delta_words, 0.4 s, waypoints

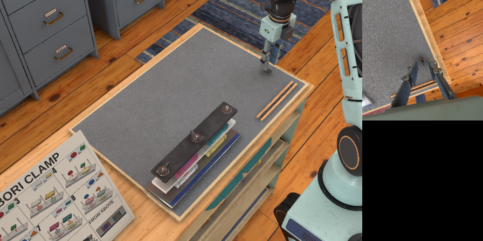R 301 1001 1040, 0 100 -1, 78 0 63, 31. Base. Camera 1064, 0 79 62, 100 0 0

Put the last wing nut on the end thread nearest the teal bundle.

R left 1 down 30 tipaway 0 B500500500
